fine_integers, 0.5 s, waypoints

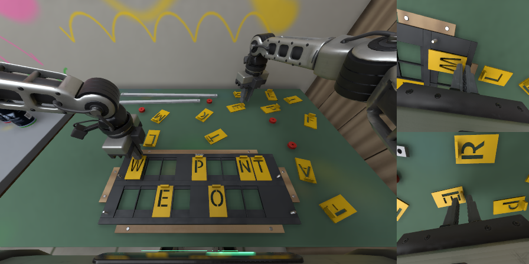R 609 -208 42, 0 0 -100, 32 -95 0, 17. L 332 189 34, 0 0 -100, 100 0 0, 4. Base. Head 0 50. Camera 118 0 396, 65 0 -76, 0 -100 0
60900,-20763,4210,-30980,-5127,26,1702,33197,18876,3420,-22210,-22205,-30,402,0,0,0,-15,8682

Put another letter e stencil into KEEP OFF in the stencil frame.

60737,-20714,3687,-30981,-5128,20,1702,33184,18815,3040,-22270,-22254,850,2,13,3,1,-15,8677
